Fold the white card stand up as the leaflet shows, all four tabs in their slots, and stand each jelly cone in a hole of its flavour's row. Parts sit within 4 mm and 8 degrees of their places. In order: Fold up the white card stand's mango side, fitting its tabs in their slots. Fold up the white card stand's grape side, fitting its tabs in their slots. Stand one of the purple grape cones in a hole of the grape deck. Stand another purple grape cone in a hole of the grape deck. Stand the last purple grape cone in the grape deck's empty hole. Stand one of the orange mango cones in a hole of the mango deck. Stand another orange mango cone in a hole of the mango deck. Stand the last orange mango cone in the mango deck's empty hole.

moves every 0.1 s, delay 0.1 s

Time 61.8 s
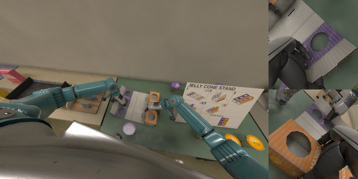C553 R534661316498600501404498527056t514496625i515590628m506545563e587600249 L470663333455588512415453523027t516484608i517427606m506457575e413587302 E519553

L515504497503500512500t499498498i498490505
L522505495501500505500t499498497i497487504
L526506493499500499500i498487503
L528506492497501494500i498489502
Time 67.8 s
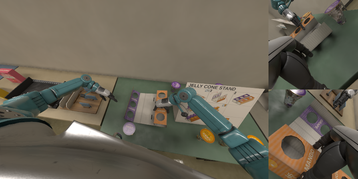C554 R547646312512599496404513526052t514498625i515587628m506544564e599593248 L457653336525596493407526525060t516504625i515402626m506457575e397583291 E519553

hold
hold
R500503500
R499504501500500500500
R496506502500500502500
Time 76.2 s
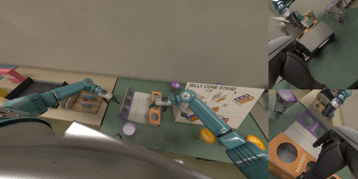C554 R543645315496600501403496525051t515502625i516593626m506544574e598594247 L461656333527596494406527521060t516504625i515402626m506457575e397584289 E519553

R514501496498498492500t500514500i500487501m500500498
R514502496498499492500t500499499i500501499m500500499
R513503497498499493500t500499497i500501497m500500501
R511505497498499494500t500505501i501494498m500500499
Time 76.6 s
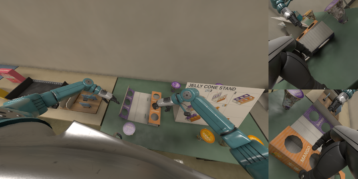C554 R549646313507600499403507523039t516510622i515584623m506544573e600592247 L461656333527596494406527521060t516504625i515402626m506457575e397584289 E519553

R509505498499499495500t500497500i500501497m500500501
R507503498499499496500t500500498i500501500
Rt500507496i500495499m500500499
R501501500t499499496i499502498m500500501
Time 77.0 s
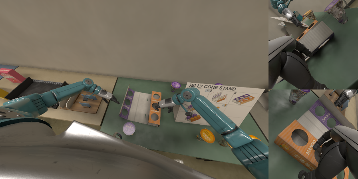C554 R552647312513599497403514522039t516510620i515583620m506544574e601592248 L461656333527596494406527521060t516504625i515402626m506457575e397584289 E519553

Rt500501500i500499499m500500499
Rt498494499i500506499m500500501
Rt499497499
Rt500497499
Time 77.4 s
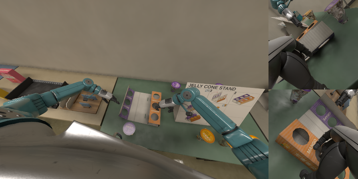C554 R553647312513599497403514522037t515511619i515583619m506544574e601592248 L461656333527596494406527521060t516504625i515402626m506457575e397584289 E519553

hold
hold
L500500499
hold
hold
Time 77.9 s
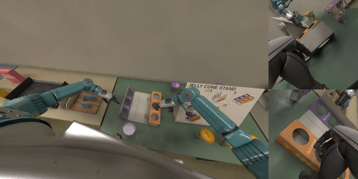C554 R553647312513599497403514522042t515508618i515586619m506544574e601592248 L461656332527596494406527521060t516504625i515402626m506457575e397584289 E519553

hold
R496506501
R494512501
R494514500
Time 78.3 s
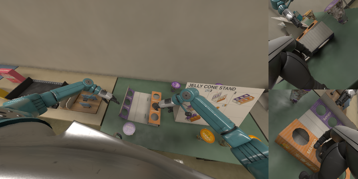C554 R551649312513599497403514522042t515508618i515586619m506544574e600592248 L461656332527596494406527521060t516504625i515402626m506457575e397584289 E519553

R497512499 L501501500
R500511499 L505506499
R501510498 L509512498500500501500
R502510497500500499500 L513510498
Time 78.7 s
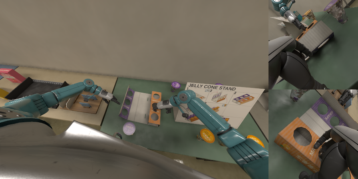C553 R550653313512599497403513522041t515508618i516584618m506544574e598594248 L463658332527596494406527521060t516504625i515402626m506457575e398585289 E519553

L517504498500500500500
Ri500503502 L519500497499500497500
L519498496499501493500
Ri500504503 L518496496498500488500i500498499
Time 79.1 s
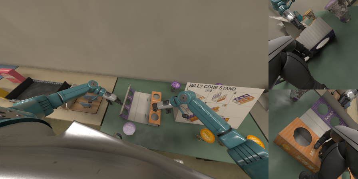C554 R550653312511599498403511522040t515508618i515584617m506544574e598594248 L469659331529596493407530521059t516504625i515404626m506457575e401588290 E519553

L518494496496500484500
Ri500505502 L521493495496500483500
Ri500506502 L525491495496500485500i500497499
L529492494497500490500i500495499
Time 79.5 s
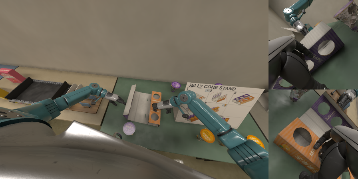C554 R550653312511599498403511522040t515508618i515583618m506544574e598594247 L478656329549587489416550519059t516505625i515405626m506457575e406593288 E519553

Ri500507502 L533494493499500495500e510506501
L534496493i500492499
Ri500508502 L534498493i500491498
L533501493i500491498
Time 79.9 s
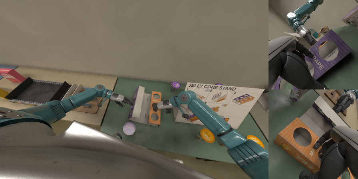C553 R550653313511599498403511522041t515508618i515584619m506544574e598594248 L492654326554583488419556518059t516505625i515405626m506457575e412597288 E519553

L532503493
Ri500509502 L530504493i500492498
L528502494
Ri499509501 L526498495i501497499
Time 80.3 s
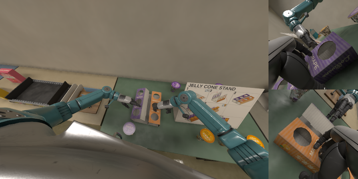C553 R550653313511599498403511522041t515508618i515584619m506544574e598594248 L504655323555583488419556518063t516505625i515398624m506457575e417600288 E519553

L523493495i501499500
R502510498i499509501 L519489496500500501500i501501500
Ri500509501 L515489498500500502500i500505501e499495507
Ri500510501 L512495498501500504500i500505501
